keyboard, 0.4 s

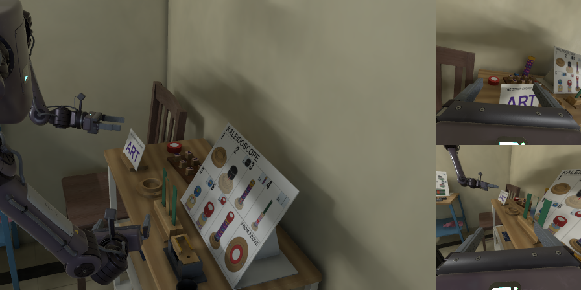R -197 700 952, -2 18 98, 99 -15 5, 110. L -323 688 1542, 100 7 5, 7 -17 -98, 110. Base. Camera 818, 3 44 90, 100 -6 0

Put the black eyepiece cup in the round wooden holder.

R> d52 f13 s41 k12 e10 j5 x34
